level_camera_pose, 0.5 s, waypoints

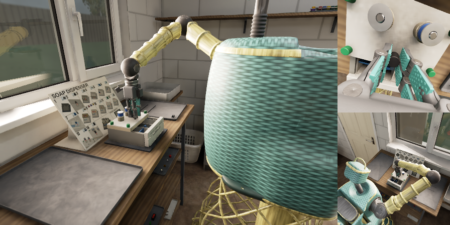R -176 368 914, 1 100 0, 33 0 94, 18. Base. Camera 1397, 0 37 93, 100 1 0
R456592478501600500533500594018 B500500500

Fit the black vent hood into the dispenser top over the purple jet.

R456594479501600500533500594000
